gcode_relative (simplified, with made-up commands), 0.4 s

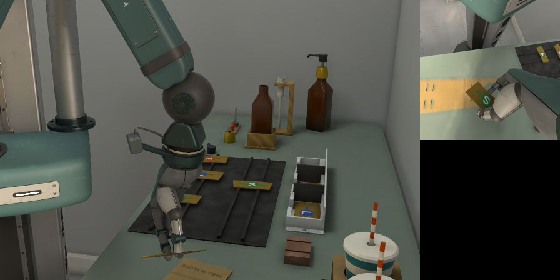R 239 315 109, 56 -1 -83, -82 -15 -55, 25, tips 15 19 124, 15 74 125, 7 44 68. Base. Camera 919 207 526, -92 23 -33, 24 97 0

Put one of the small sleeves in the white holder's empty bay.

G91 G1 X0.0 Y0.0 Z0.0 A0.0 B0.0 C0.0 S10.2
M100 (base) -113.6 -0.1 0.2
